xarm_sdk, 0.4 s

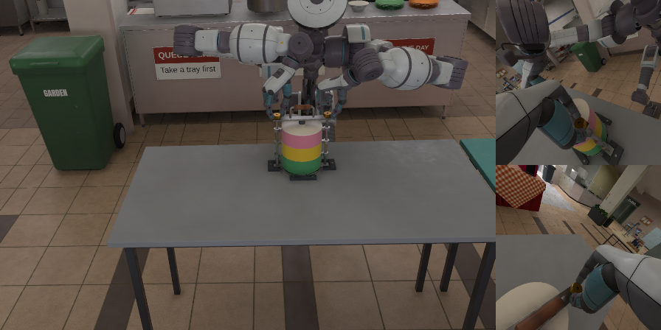R 653 -175 233, 1 -3 -100, 56 -83 3, 12, tips 22 36 153, 23 81 154, 9 56 79. L 653 9 232, -6 -9 -99, 48 87 -11, 13, tips 22 -35 153, 23 -81 155, 9 -56 79. Camera 2251 -185 1001, -85 -6 -53, -4 100 -4
right.set_servo_cartesian([652.8, -175.4, 233.2, 178.3, 0.2, 34.2])
right.set_gripper_position(88)
right.move_thumb(21.7, 35.5, 153.4)
right.move_index(23.3, 80.8, 154.1)
right.move_middle(9.0, 55.6, 79.0)
left.set_servo_cartesian([652.7, 9.2, 232.1, -173.6, -0.5, 150.9])
left.set_gripper_position(91)
left.move_thumb(21.8, -35.3, 152.8)
left.move_index(23.2, -80.9, 155.3)
left.move_middle(8.9, -56.1, 78.7)

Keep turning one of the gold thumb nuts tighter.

right.set_servo_cartesian([653.1, -175.6, 233.3, 178.1, 0.0, 46.9])
right.set_gripper_position(110)
right.move_thumb(21.8, 33.0, 153.5)
right.move_index(23.1, 83.3, 154.3)
right.move_middle(9.0, 55.7, 79.0)
left.set_servo_cartesian([653.1, 11.6, 232.1, -173.7, -0.4, 163.4])
left.set_gripper_position(111)
left.move_thumb(21.9, -32.7, 152.7)
left.move_index(22.7, -82.9, 154.5)
left.move_middle(8.9, -56.2, 78.8)
